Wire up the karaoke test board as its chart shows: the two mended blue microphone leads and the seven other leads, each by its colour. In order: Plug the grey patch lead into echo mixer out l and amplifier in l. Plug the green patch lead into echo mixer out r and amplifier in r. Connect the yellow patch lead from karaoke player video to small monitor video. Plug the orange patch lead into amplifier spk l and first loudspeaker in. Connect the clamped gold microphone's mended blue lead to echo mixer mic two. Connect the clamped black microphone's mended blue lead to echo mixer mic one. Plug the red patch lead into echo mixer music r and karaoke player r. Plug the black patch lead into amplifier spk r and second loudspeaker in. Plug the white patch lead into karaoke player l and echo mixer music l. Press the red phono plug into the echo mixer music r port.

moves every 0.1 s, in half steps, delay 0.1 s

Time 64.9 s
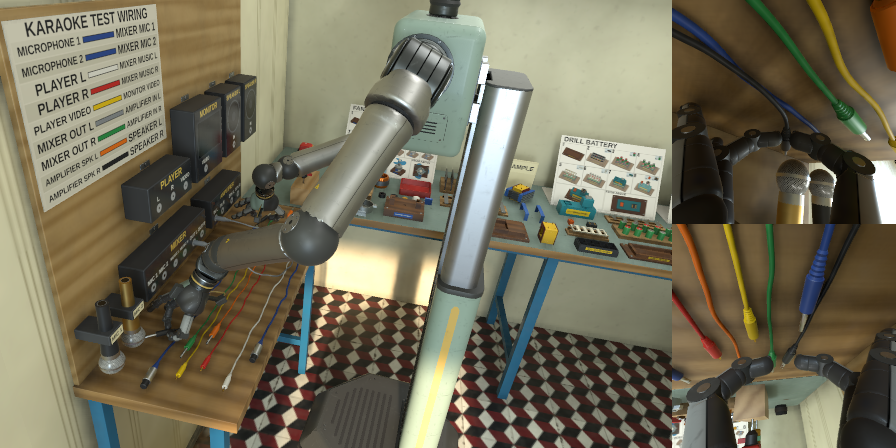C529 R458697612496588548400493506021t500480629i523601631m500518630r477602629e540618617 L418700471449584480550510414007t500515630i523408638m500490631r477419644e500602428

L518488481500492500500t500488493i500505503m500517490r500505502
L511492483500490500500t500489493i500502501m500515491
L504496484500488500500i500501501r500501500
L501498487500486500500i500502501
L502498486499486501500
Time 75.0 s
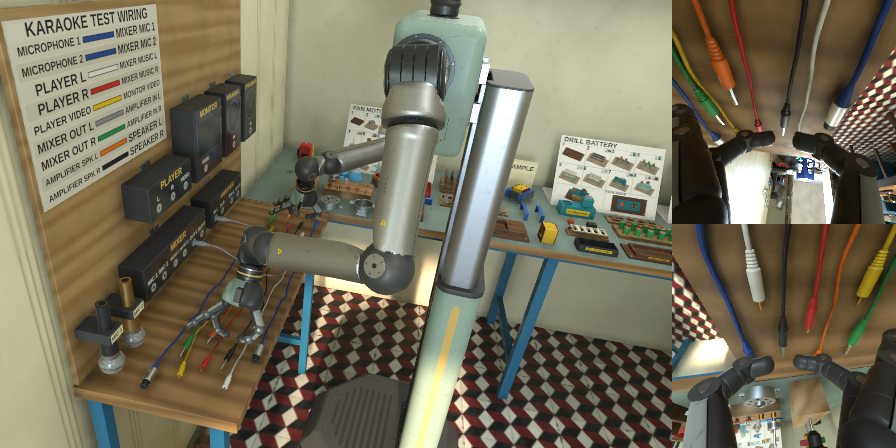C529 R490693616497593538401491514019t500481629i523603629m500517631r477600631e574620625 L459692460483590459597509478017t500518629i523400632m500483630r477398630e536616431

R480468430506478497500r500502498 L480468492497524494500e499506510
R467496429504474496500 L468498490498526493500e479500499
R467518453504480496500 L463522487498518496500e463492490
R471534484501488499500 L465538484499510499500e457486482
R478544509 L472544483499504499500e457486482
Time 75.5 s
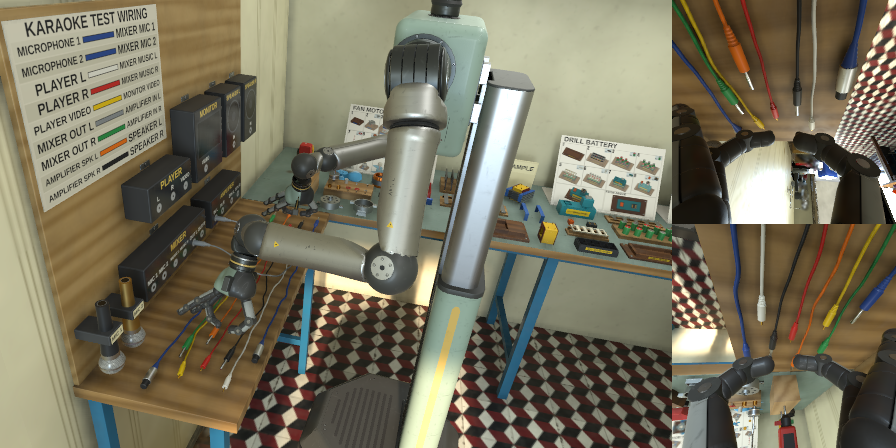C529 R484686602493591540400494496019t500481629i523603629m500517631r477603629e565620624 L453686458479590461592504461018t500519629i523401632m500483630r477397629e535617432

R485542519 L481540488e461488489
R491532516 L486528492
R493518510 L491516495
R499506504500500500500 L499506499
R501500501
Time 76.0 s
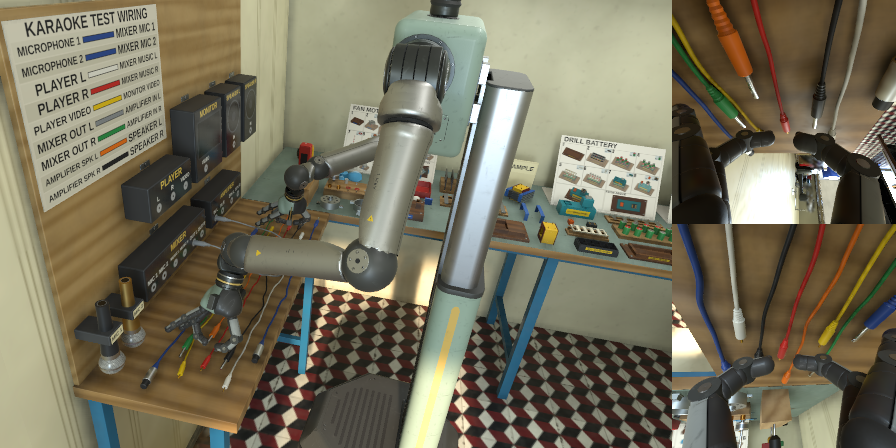C529 R479696605492591540400494493019t500481629i523603629m500517631r477603629e561620624 L447696455479590461591503459018t500519629i523401632m500483630r477397629e526614429

hold
hold
R503502503500504503500 L498504496500498500500
R502504504500506506500 L495512490500494500500
R500506508499508507500 L495518487500492500500
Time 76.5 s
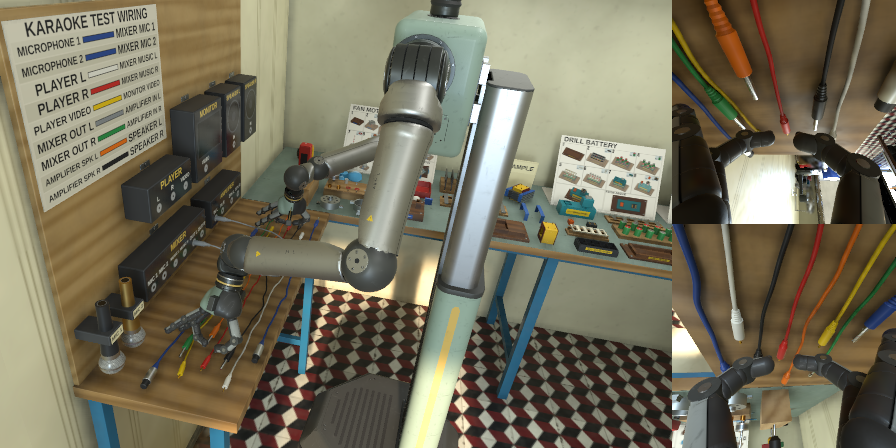C529 R479696605492591540400493495019t500481629i523603629m500517631r477603629e560620624 L447696454480590461591503460018t500519629i523401632m500483630r477397629e526614429

R500508511500512508500 L495522487501492501500
R503508511500512508500 L497522492501494501500
R502508510499512510500 L501518496
R502510510499514510500 L501514499i500496496
R499510510502512510500 L501516499i500496496
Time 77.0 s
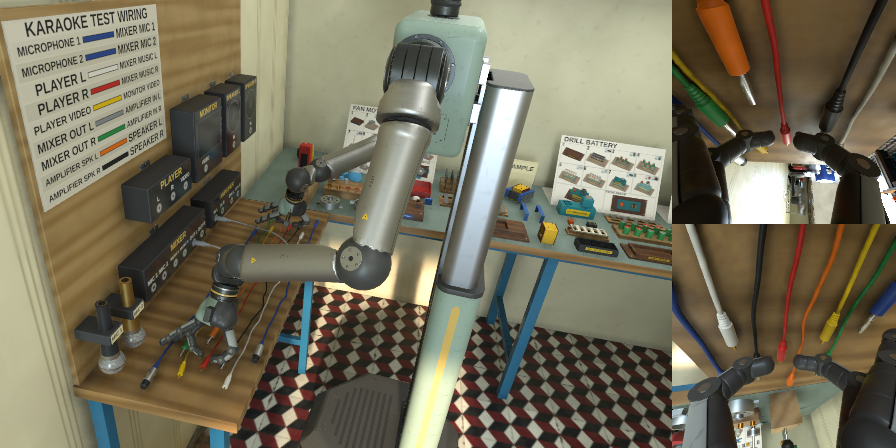C529 R479699608489590541401486505019t500481629i523603629m500517631r477603629e560619626 L445702452481590461594505465018t500519629i523399630m500483630r477397629e524613429

R499514507502508507500
R499518504499506504500 Lt500500501i500497497
R500518500 Li500498498
R501512499
R503508500 Lt500501502i500500499
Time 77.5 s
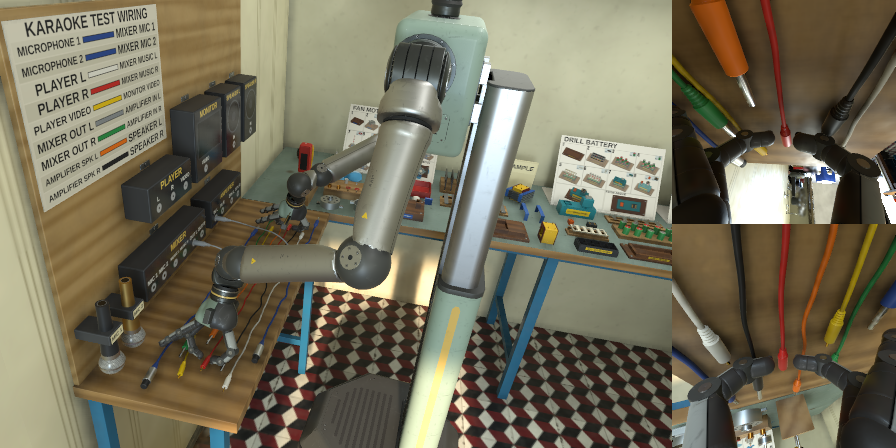C529 R479703609487590542403480513018t500481628i523603629m500517631r477603629e559619627 L445702451481590461594505465017t500518628i523395627m500483630r477397629e523613429

Li500501500
Rt500500502m500498500 Lt500499501i500502502m500501500
Rt500504501m500495500 Lt500496501m500504501
Rm500495500 Lt500495500
Rt500504501m500495500 Li500502502m500505500
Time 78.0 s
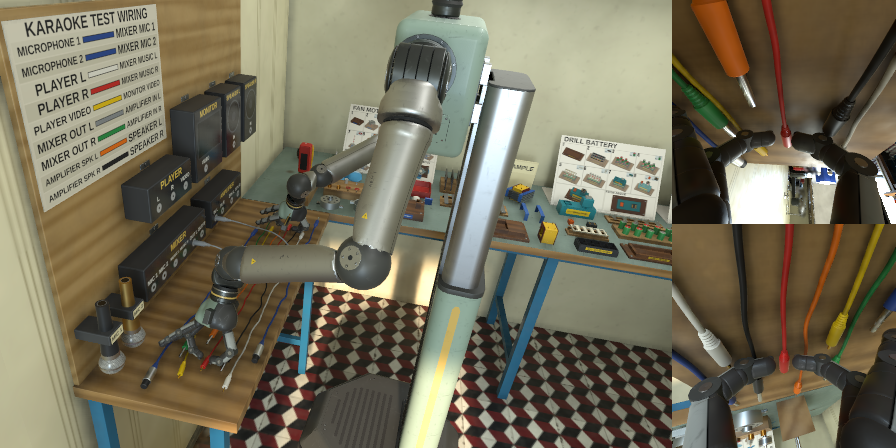C529 R479703609487590542403480513015t500483628i523603629m500515631r477603629e559619627 L445703451480590461594506465014t500516629i523395627m500484630r477397629e523613429

Rt500500501m500495500 Lt500496500m500506500
Rt500498501m500499500
Rt500502499i500498502m500495497r500498502 Lt500498498m500506496r500501501
R501504501t500503499i500496503m500495497r500496504 Lt500490493i500506506m500517488r500505505
Ri500497503 Lt500484488i500508507m500526480r500506505
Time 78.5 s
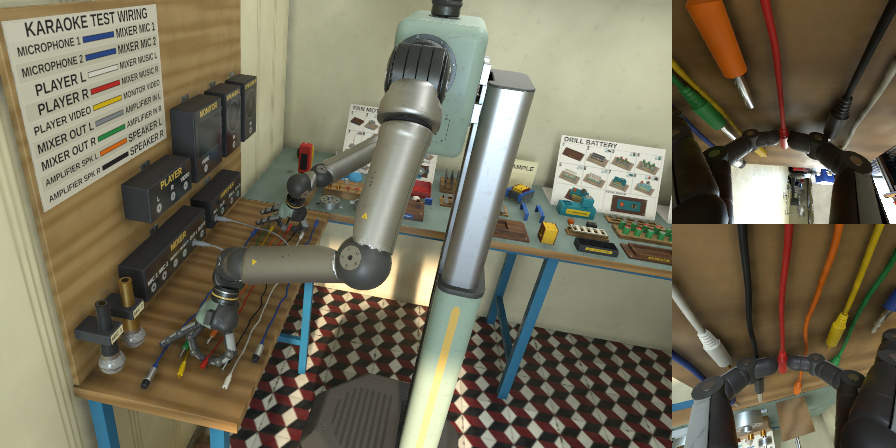C529 R479703609487590542403480512007t500485628i523603629m500510630r477603629e559619627 L445703451480590461594506465006t500513629i523394626m500489631r477397629e523613429

Ri500497502r500498502 Lt500482487m500527479r500506505
Rt500504499i500496503m500495498r500499501 Lr500506505
Ri500497502m500494498r500499501 Li500506505r500506505
Ri500497503m500493497r500498501 Lr500507505
Rt500505498i500497502m500492496r500498501
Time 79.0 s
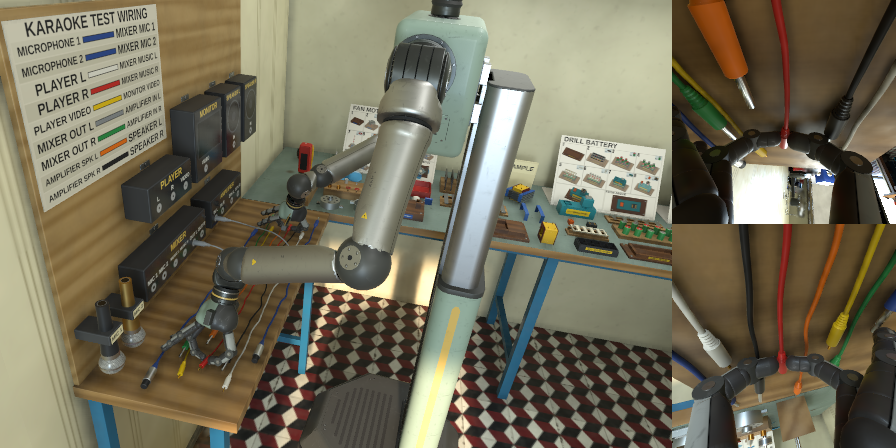C529 R479703609487590542403480512006t500486628i523597634m500509630r477599632e559619627 L445703451480590462594506465005t500512629i523394626m500490630r477406636e523613429

Rt500506497i500497502m500491495r500499501
Ri500500499m500490495r500495503 Li500507506r500503502
R501496501 L504498501r500504502
R501486501t500507497i500505496m500489494r500497502 L504488501
R503478500t500508496m500488493r500498502 L504480501i500508507
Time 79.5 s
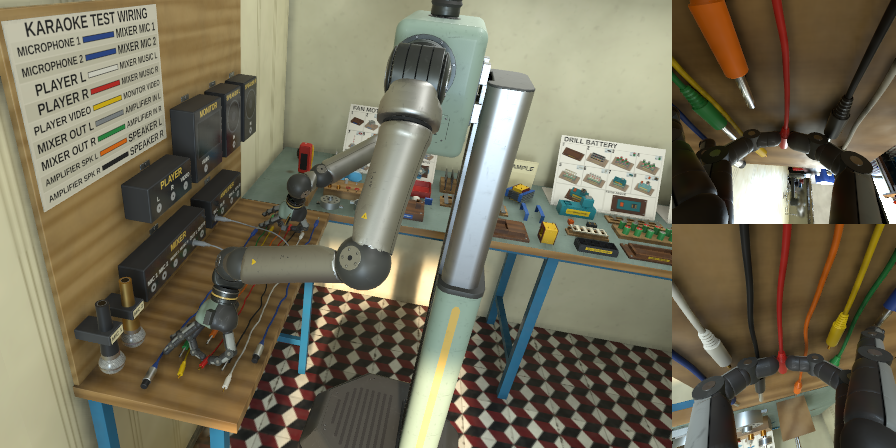C529 R479703609487590542403480512006t500486628i523591638m500509630r477593636e559619627 L445703451480590461594506465005t500512629i523395626m500490630r477413641e523613429

R506474503t500509495i500504497m500487492r500497502 L506476503i500507506m500528479r500504502
R509468514i500502499r500493504 L510468512500498500500t500485489i500506505m500524483r500505503
R511464529i500499500r500494504 L515462528501496501500t500488492i500506505m500519488r500507503
R518468549500502497500i500498501r500493504 L520464549502492504500t500491494i500507505m500514491
R523476570498504496500i500497502r500493504 L527472565503490506500i500507504r500502501
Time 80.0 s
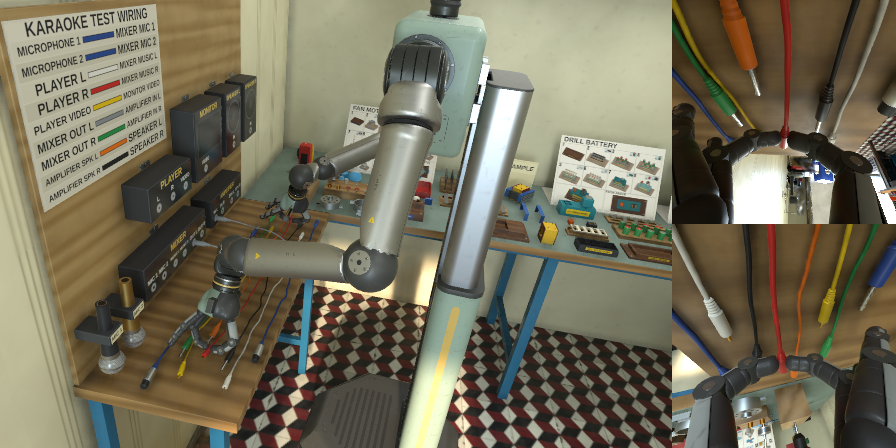C529 R480695612487590542403480512005t500486629i523592638m500509630r477587640e564618630 L447695454481590461594505466005t500512629i523404634m500490631r477420644e528616431

R526490584498504496500i500494504 L530488582505490507500i500507504r500502500
R526504589498502496500r500495502 L532504592506488508500i500507504r500501500
R523516578 L529512584506490508500
R518524560499502499500 L523518567506492505500i500505503r500499500
R511530535 L513530539i500505503
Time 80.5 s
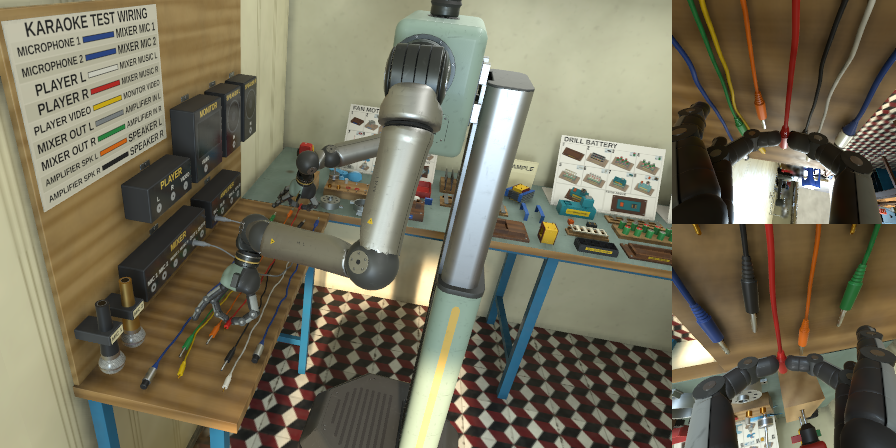C529 R487694633491591541402484515005t500486629i523585642m500509630r477579644e576617630 L454693476479591463596513476005t500513629i523415641m500490631r477423645e528618437

R505534510 L506538514
R500528500e482496511 L503532500i500505503
R500520497 L503522497
R503510500t500510494m500486491r500499500 L501510499
R501502499500500500500t500509495m500487492 Lt500489493m500517489
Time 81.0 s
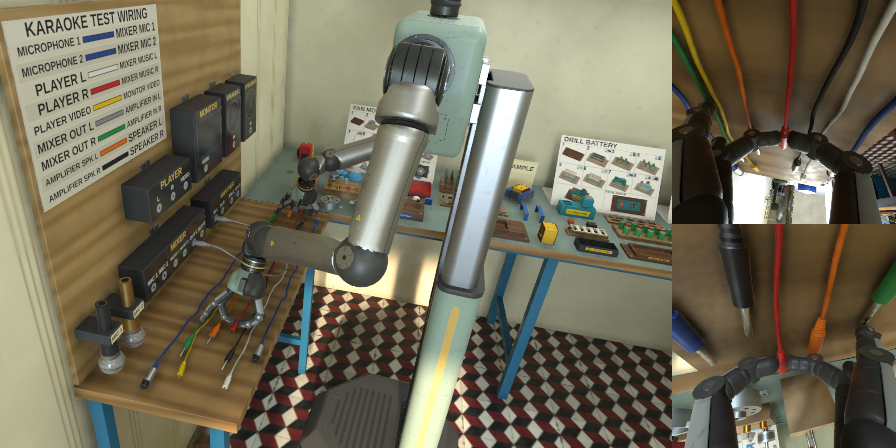C529 R488702638492591541403484516005t500486629i523585643m500509630r477578645e574617632 L456701482479591465597514479005t500513629i523419643m500490631r477422645e523618438

Lt500487492m500520487
L501504499500500497500t500485490m500522484
Lt500484489m500525482
Lt500482487m500527479
Lt500481486m500528477
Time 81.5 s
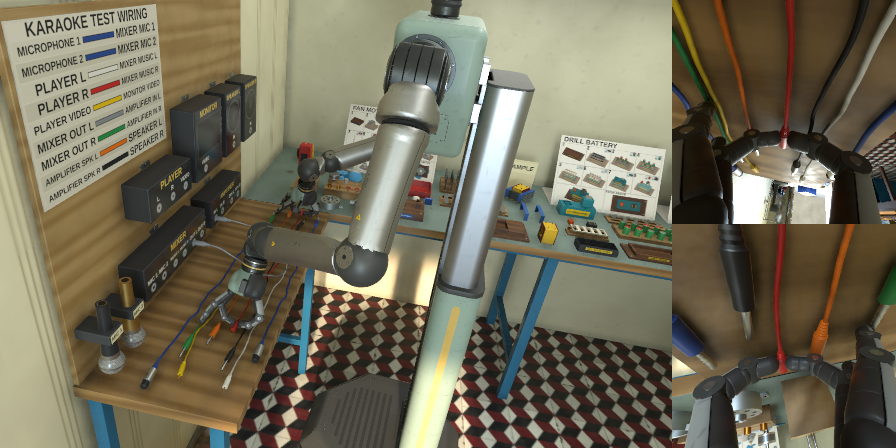C529 R488703638492591541403484516005t500486629i523585643m500509630r477577645e574617632 L456701482478591465596516479005t500512629i523418643m500490631r477422645e523618437

hold
R500500497
hold
hold
Rt500511493m500484490
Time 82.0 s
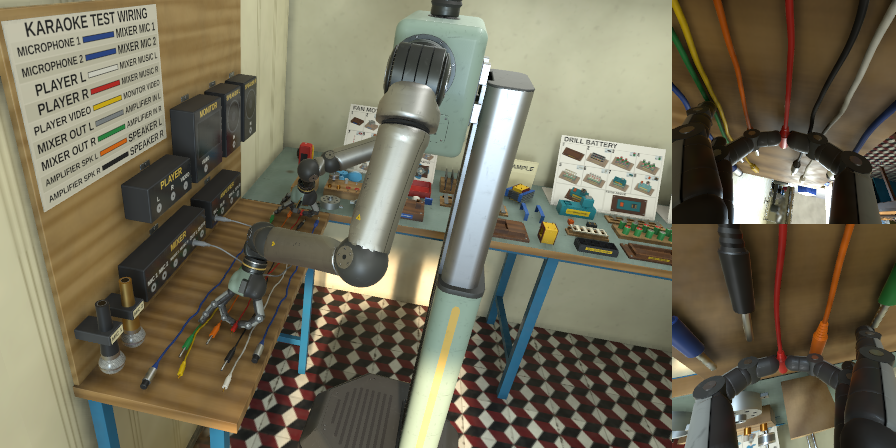C529 R488703638492591541403484516005t500486629i523585643m500509630r477577645e574617632 L456701482478591465596516479005t500512629i523418643m500490631r477422645e523618437

Rt500506497m500492496 Lt500483488i500502501m500526480r500497499
Rt500499500m500499500 Lt500492494i500492495m500514490r500488493
Rm500501500 Lt500503498i500484490m500499497r500481488
Lt500507499i500483489m500493499r500483489
Rt500498500m500502500 Lt500507500i500484487m500492500r500485489
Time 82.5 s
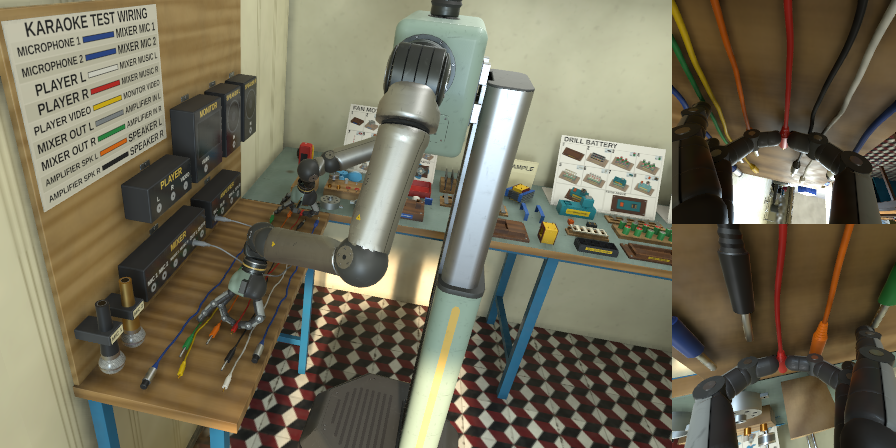C529 R488703638492591541403484516006t500485629i523585643m500509630r477577645e574617632 L456702481478591465597515479005t500513629i523411639m500490630r477412640e523618438

R503498500i500501499m500503500r500502499 L501498499i500492493m500493501r500492494
Rt500495500i500504498m500506500r500505498 Lm500497501r500495496
Rt500496500i500511493m500506500r500514493 Lt500501500i500499500
Rt500498500i500511493r500514492 Lm500501500
Ri500511492m500503500r500516490 Lm500501500
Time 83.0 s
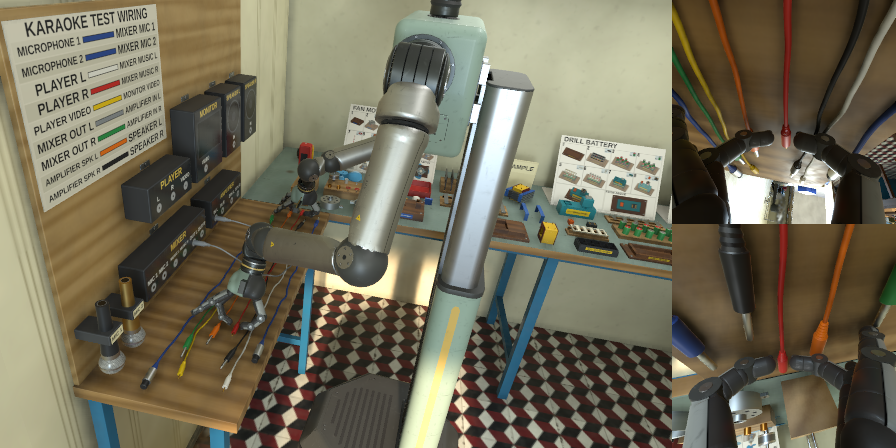C529 R488703638492591541403484516015t500482629i523589640m500514630r477583642e574617632 L456702481479591465597514479019t500519629i523397628m500482631r477397629e524618438

Ri500508493r500513491
Ri500506495r500508494
R501492499t500498500i500504496m500503500r500504496 L501492501m500499500
R501480499t500497500r500502498 L501480501
R504464498 L504466498
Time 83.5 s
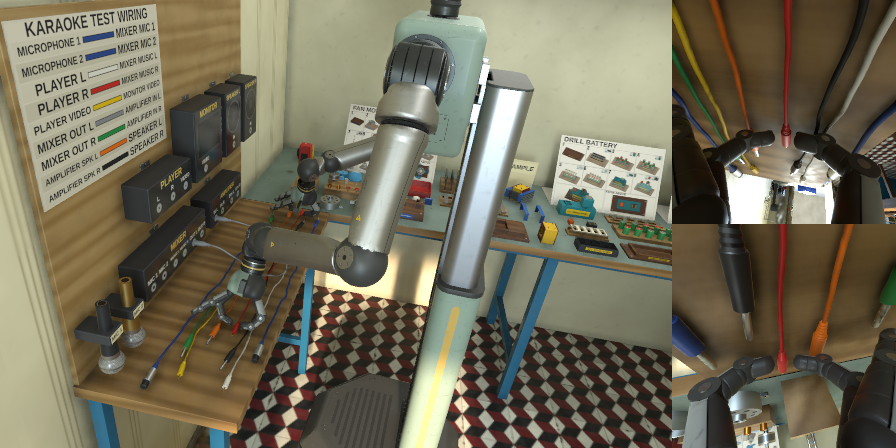C529 R488702638492591541403484516019t500481629i523602630m500518630r477600631e574617632 L456701481479591465597514479019t500519629i523397629m500483631r477397629e524618438

R508448500 L507448498
R505438488i500502498 L504438496499500499500
R496436469499498499500 L491432489497498497500
R478452447494496497500i500505496 L462446479495496493500
R456480427491494498500 L429474468494496486500
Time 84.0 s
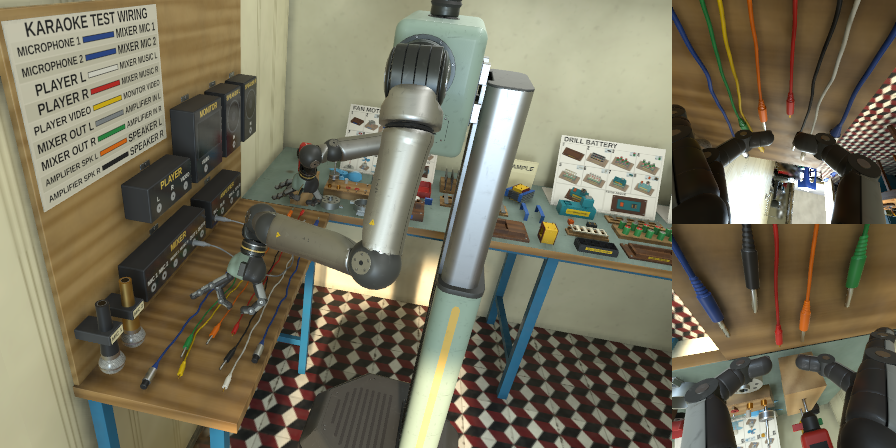C529 R488688635492591540402485515024t500478629i523597634m500520630r477602629e579618629 L456687480480591464597513479020t500519629i523397629m500482631r477397629e531620440

R441498416490492496500 L417500467495498485500
R440504412490492493500 L428522472495498490500
R443504412490492496500i500502498 L447536475497498497500
R444504413491494498500 L462544479
R446512426491496498500 L474538484
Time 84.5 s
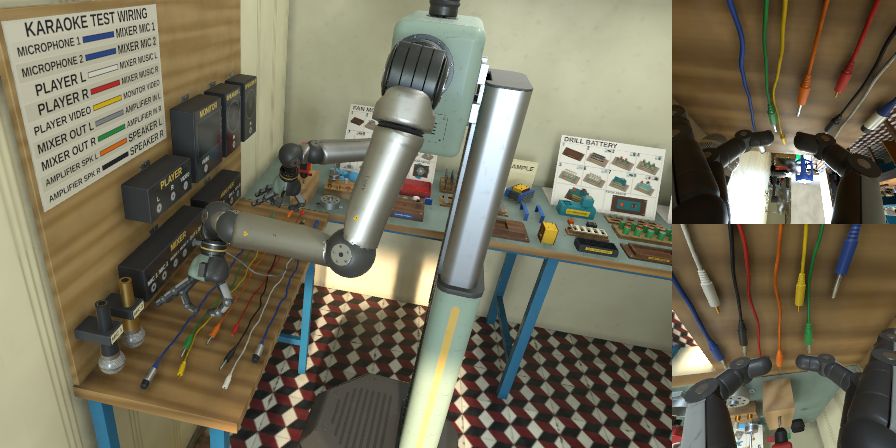C529 R473687612493595530401490510024t500478629i523601630m500520630r477602629e564624616 L437689473490591460598502481020t500519629i523397629m500482631r477397629e518622450

R445524447i500502498 L481528491
R446532464497498500500 L490518496
R451532477
R461528480
R473520486 L503498500
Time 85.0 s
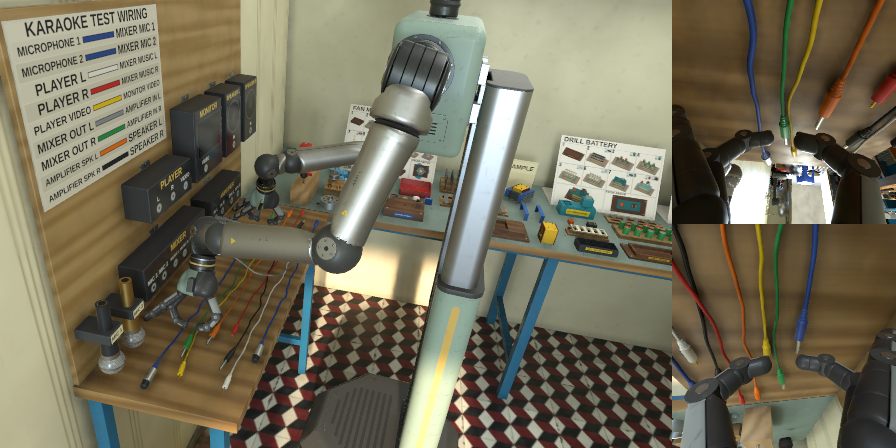C529 R457694598494596527401492508024t500478629i523601631m500520630r477602629e546623608 L432696470490591460598503481020t500519629i523397629m500482631r477397629e513620450

R484510491i500503497
R496502499
hold
hold
hold
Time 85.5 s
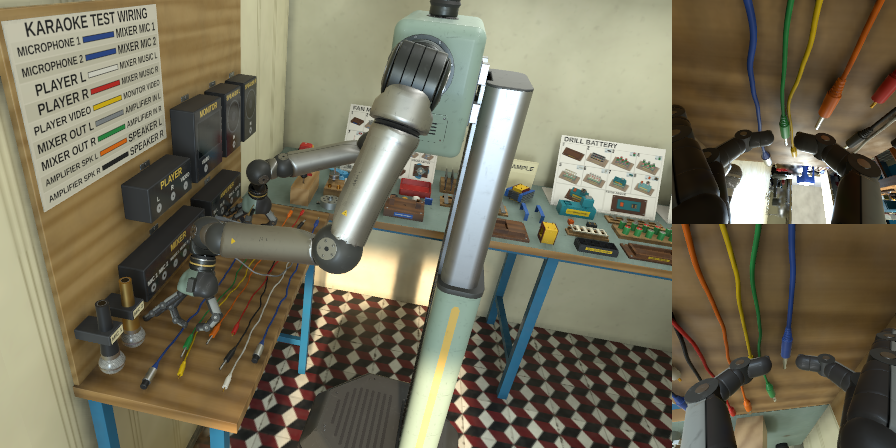C529 R453697596494596527401491508024t500478629i523601631m500520630r477602629e541621606 L432696470490591460598503481020t500519629i523397629m500482631r477397629e513620450

hold
R503500503
hold
hold
hold
R499508507500502500500
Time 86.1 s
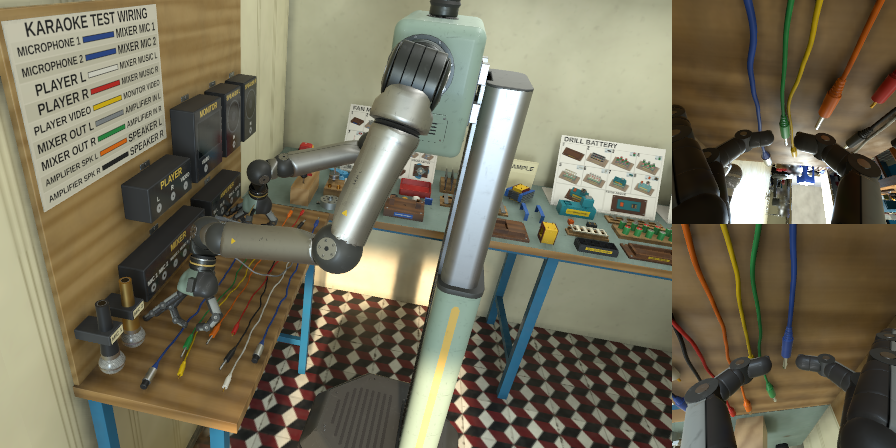C529 R453697596494596526401491508024t500478629i523601631m500520630r477602629e541621606 L432696470490591460598503481020t500519629i523397629m500482631r477397629e513620450

R496518513500506500500
R496524510
R499526507500504500500
R499522504
R500514503
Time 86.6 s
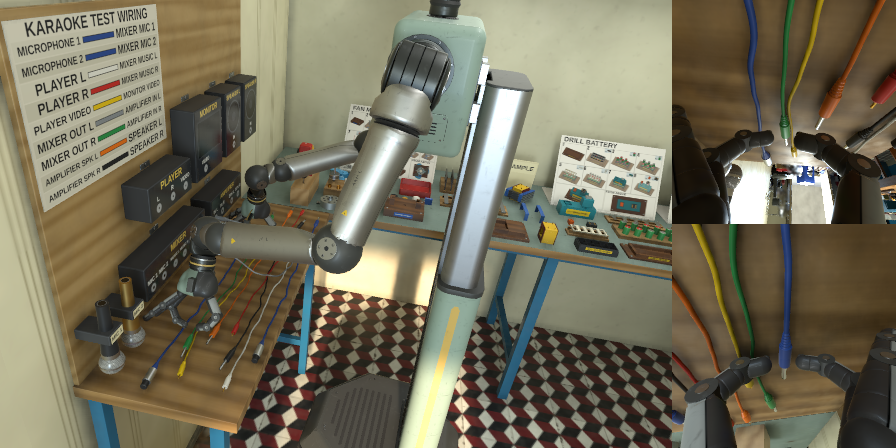C529 R452703599495596527401492511024t500478629i523601631m500520630r477602629e538621606 L432696470490591460598503481020t500519629i523397629m500482631r477397629e513620450

R501506501
Rt500504500i500502498m500497500
Rt500505500m500495500
R501506501t500504501
Rt500504501m500495500
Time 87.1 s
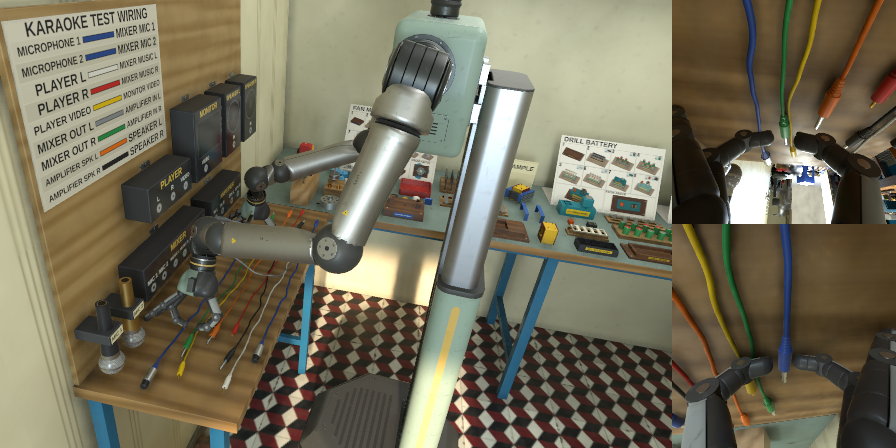C529 R452704599495596527401492511019t500480628i523600631m500517630r477602629e537620605 L432696470490591460598503481020t500519629i523397629m500482631r477397629e513620450

Rm500495500
Rt500503501m500495500
Rt500504500m500495500
Rm500495500
Rt500499501m500499500
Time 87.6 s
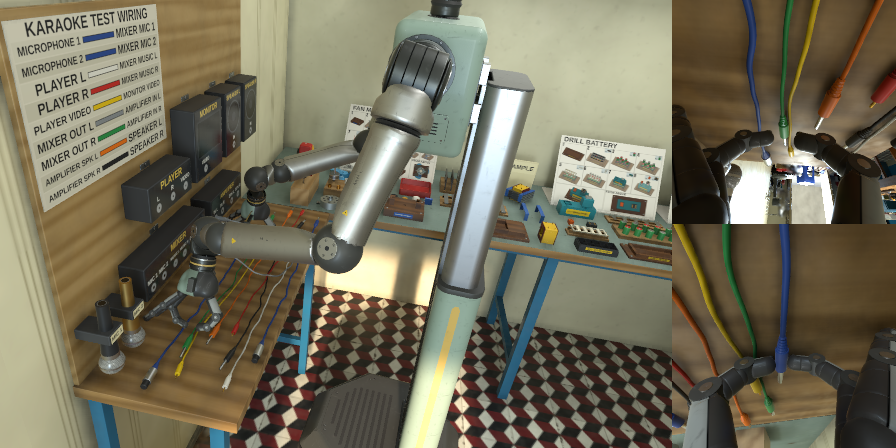C529 R452704598495596527401492511010t500482628i523600632m500510631r477602629e537620605 L432696470490591460598503481020t500519629i523397629m500482631r477397629e513620450

Rt500506497i500501499m500489493r500498502
Rt500513493i500498501m500480485r500494505
Rt500518489i500495504m500474479r500494505
Rt500518490i500494504m500475481r500494505
Ri500495504r500494505
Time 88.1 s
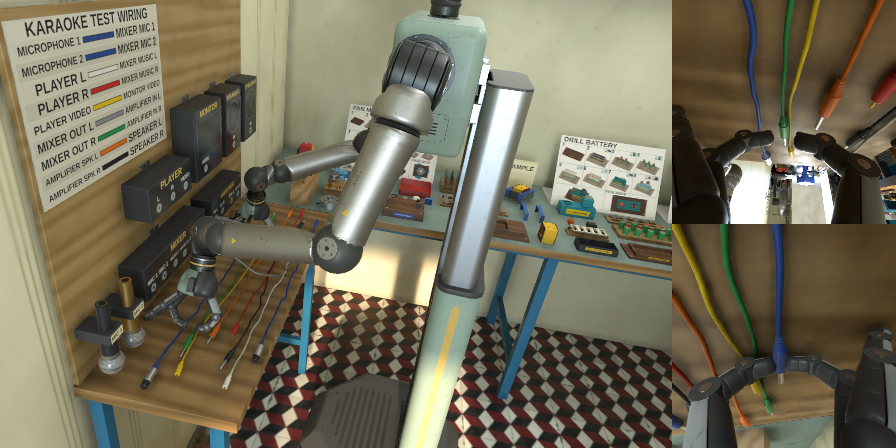C529 R452704599495596527401492511007t500483628i523595636m500508629r477597634e537620605 L432696470490591460598503481020t500519629i523397629m500482631r477397629e513620450

Rt500519489r500493505
Ri500496503m500474480r500493505
hold
Rt500519488r500495503
hold
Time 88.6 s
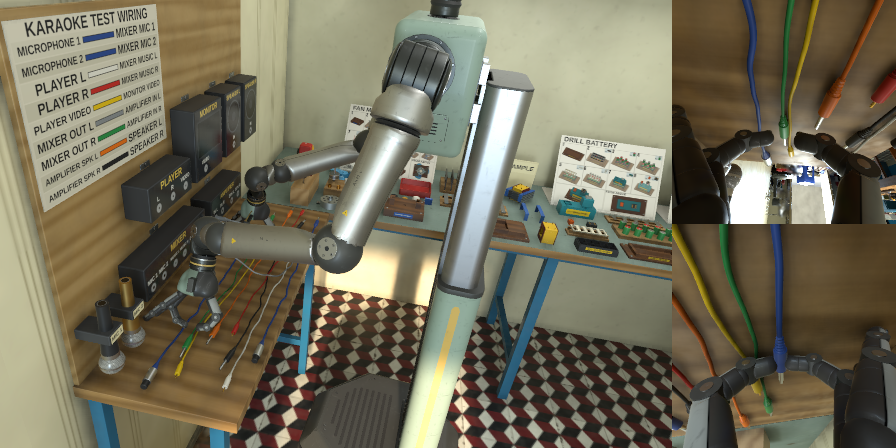C529 R451704598494596527401491511007t500484628i523593637m500508630r477589640e537620606 L432696470490591460598503481020t500519629i523397629m500482631r477397629e513620450

hold
Ri500496503m500473479r500497502
hold
hold
Rr500500499
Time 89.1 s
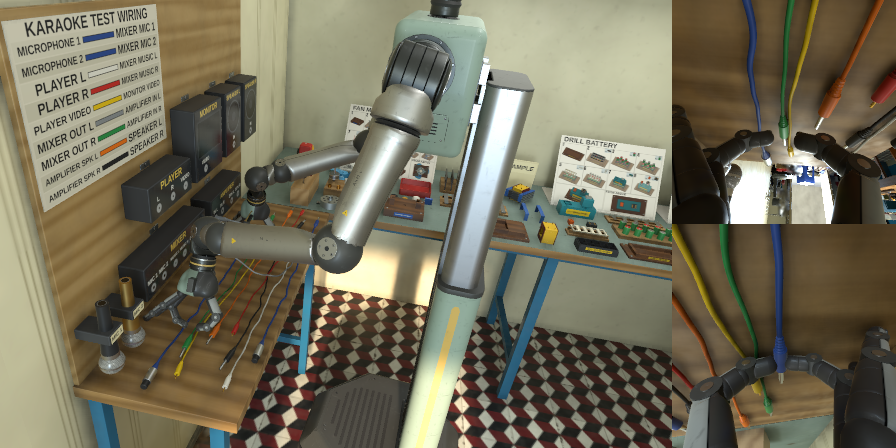C529 R451704598494596527401491511006t500484628i523593637m500508630r477584643e538620606 L432696470490591460598503481020t500519629i523397629m500482631r477397629e513620450

hold
Rr500500499
Rr500496502
R506500503r500494503
R506492505
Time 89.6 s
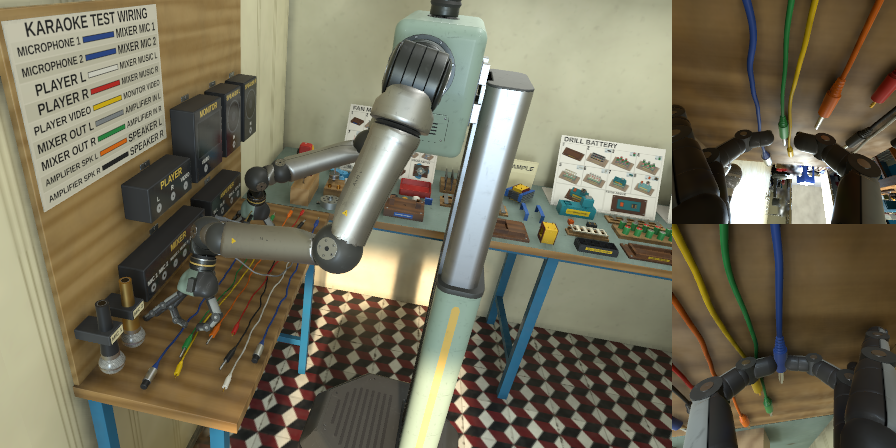C529 R451704598494596527401491511006t500484629i523593638m500508630r477582643e538620606 L432696470490591460598503481020t500519629i523397629m500482631r477397629e513620450

R506484514
R507480522t500517489i500497502m500475481r500498501
R509482538500502503500t500514492i500497502m500479486r500496501
R511490556t500511495m500484491r500496502
R513496566t500510495m500485491r500498501
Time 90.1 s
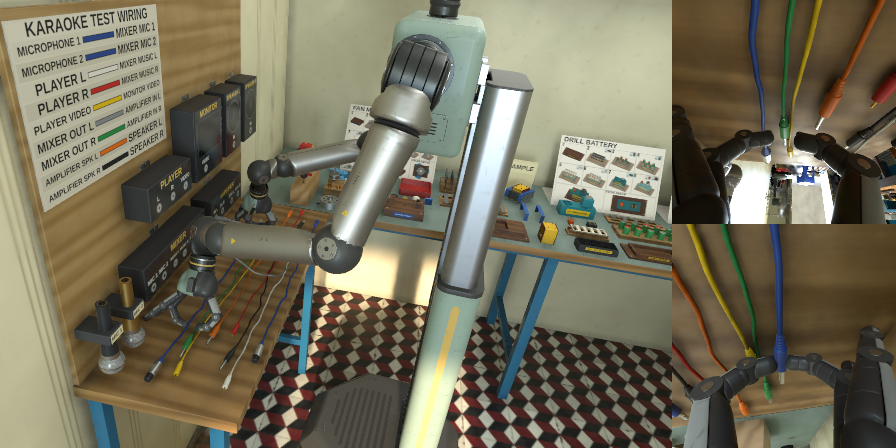C529 R453700605494596527401490512006t500484629i523588641m500508631r477576646e541621608 L432696470490591460598503481020t500519629i523397629m500482631r477397629e513620450

R510496566500502503500i500500499r500501500 L501498501
R510496566i500501499r500502499
R511498567500502503500
R511496567i500496502
R511496565500502503500
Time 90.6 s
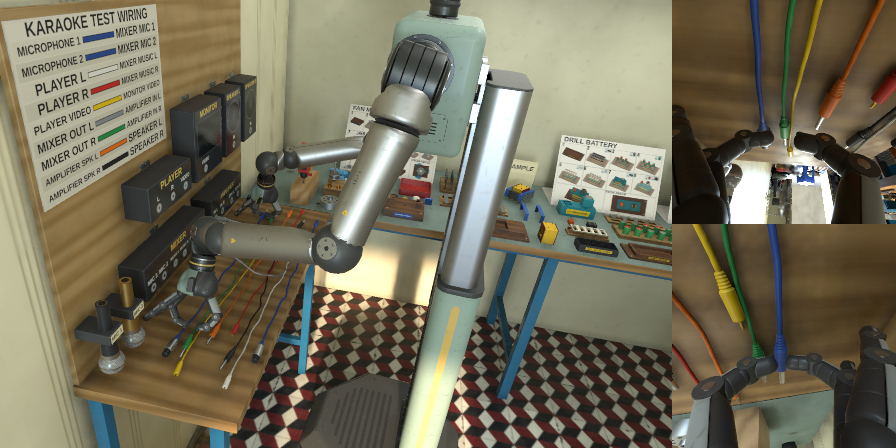C529 R455700624493596527402489514006t500484629i523588641m500508631r477576646e546621615 L432696470490591460598503481020t500519629i523397629m500482631r477397629e513620450

R511496567
R513498566501502501500i500496502r500501500
R511502556500502503500
R509508544500502503500
R505512529i500498501
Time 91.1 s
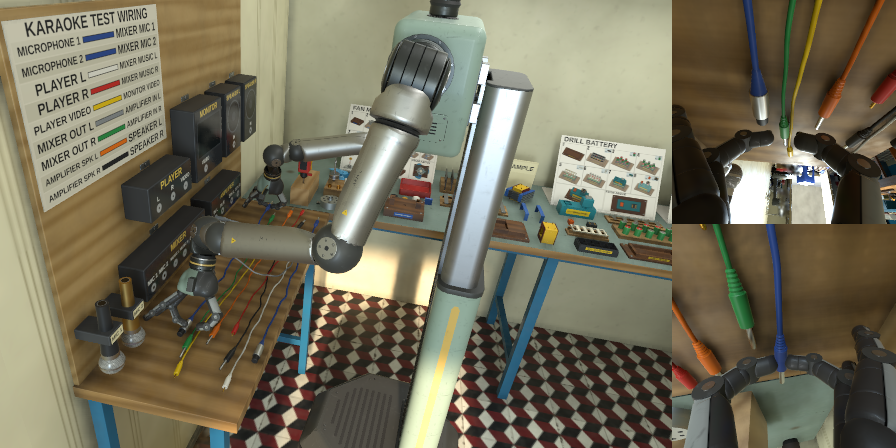C529 R458700641491596527402486516006t500484629i523581644m500508631r477578645e549620620 L432696470490591460598503481020t500519629i523397629m500482631r477397629e513620450

R504514517
R503510506
hold
R503500500t500511493i500499500m500483489
Rt500513492m500480486
Rt500515491i500498501m500478485
hold
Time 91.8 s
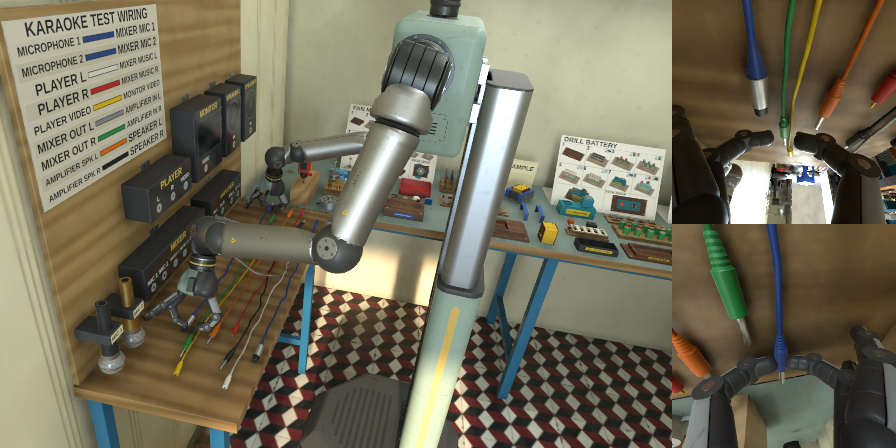C529 R458703644491596528402486516006t500484629i523580644m500508631r477578646e549619621 L432696470490591460598503481020t500519629i523397629m500482631r477397629e513620450

hold
R501500499
hold
Rm500478484
R501498499t500516489m500475481
Rt500518487m500473478
Rt500513492i500499500m500481487
Rt500503499i500499500m500495498
Rt500499500i500501500m500500501
Ri500500501m500501500
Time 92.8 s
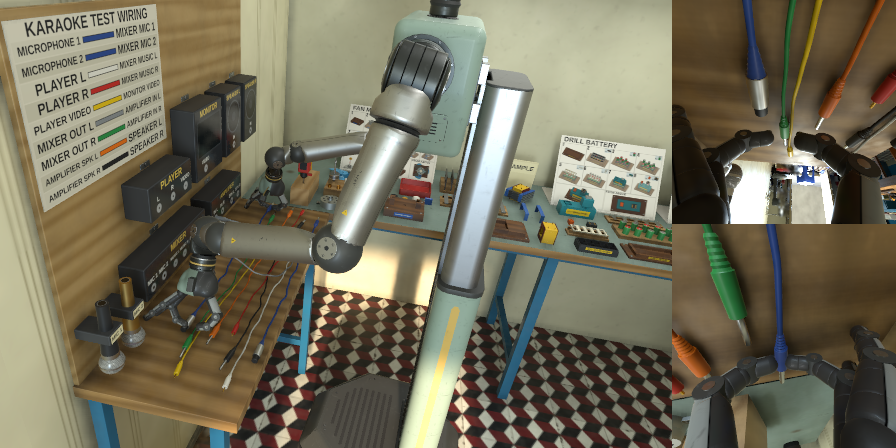C529 R458703644491596528402486516007t500484630i523580644m500509632r477578646e549619621 L432696470490591460598503481020t500519629i523397629m500482631r477397629e513620450

Rt500499499i500500501
Rt500499500i500499500m500501499
Rt500496499i500501499m500504499
Rt500493499i500509494m500509499r500510495
Rt500495499i500511493r500517490
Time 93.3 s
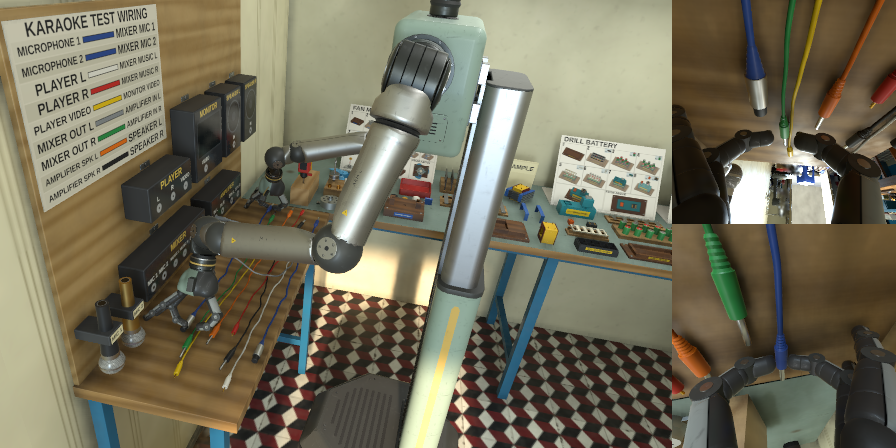C529 R458703644491596528402486516013t500481629i523582644m500512631r477578645e549619621 L432696470490591460598503481020t500519629i523397629m500482631r477397629e513620450

Rt500498500i500515490m500505500r500517489
Rt500502500i500513491r500514489
Ri500510493r500510492
R501496499i500506495
R501486499
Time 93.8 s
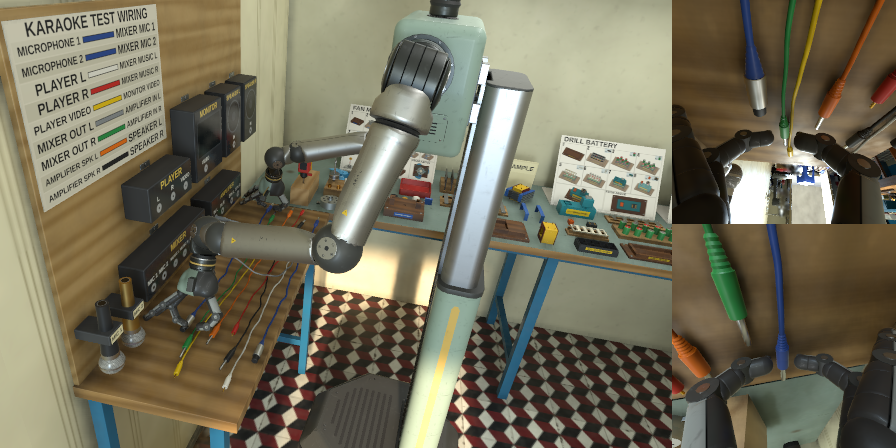C529 R458703644491596528402486516021t500480629i523601631m500518631r477600631e549619621 L432696470490591460598503481020t500519629i523397629m500482631r477397629e513620450

R503476497r500502499
R505468491501500499500i500502498
R508470477504498498500
R510482457508494497500
R513496441511490494500
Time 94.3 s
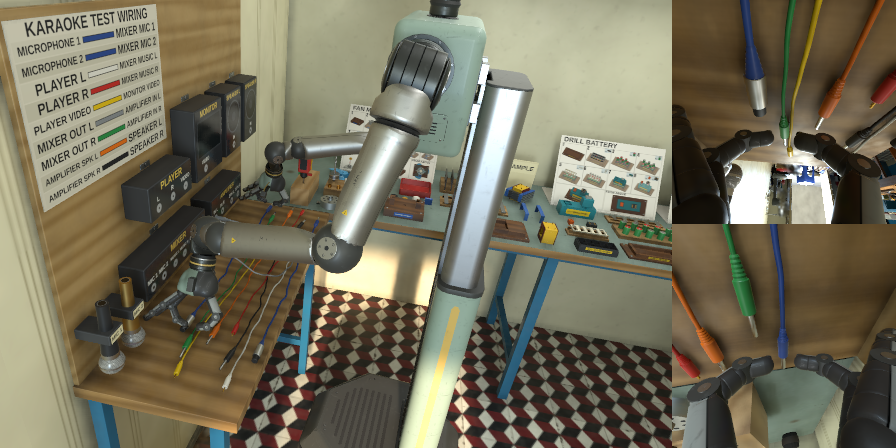C529 R459697640491595529402487514021t500480629i523601631m500518631r477603629e551620621 L432696470490591460598503481020t500519629i523397629m500482631r477397629e513620450

R516502433512490492500i500503497
R516502433511490494500
R513502439511490494500
R513502447510492495500
R510500460507494495500
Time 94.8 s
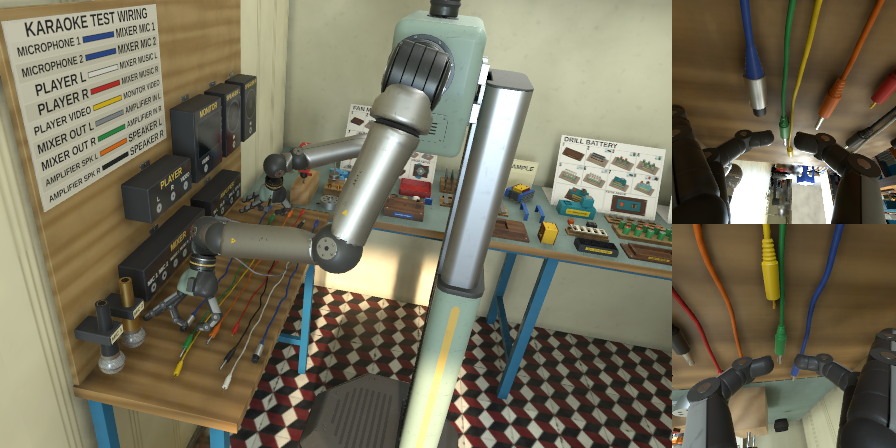C529 R463697623494592539400492503021t500480629i523601631m500518631r477602629e551620621 L432696470490591460598503481020t500519629i523397629m500482631r477397629e513620450

R507500474504496498500
R504500487
R503498497500500500500
hold
hold
L507498490m500501500
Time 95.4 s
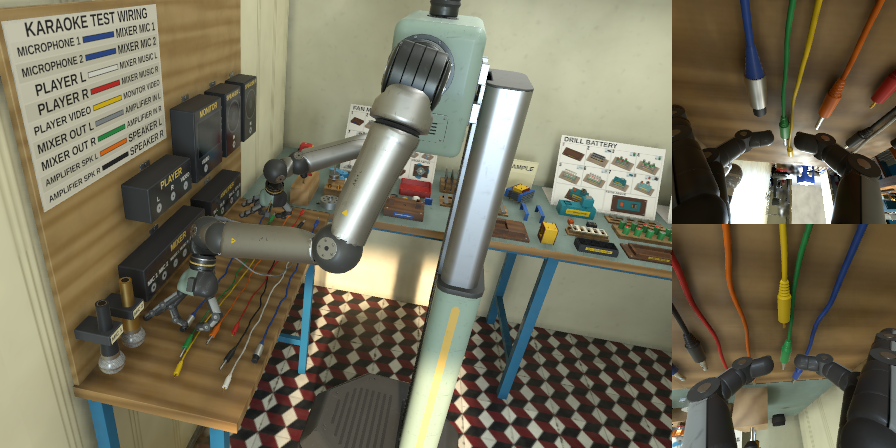C529 R464697618494591542400493501021t500480629i523601631m500518631r477602629e550620621 L432696470490591460598503481020t500519629i523397629m500482631r477397629e513620450

L513496480
L521496465
L528496455
L529498445
L524498441497500500500
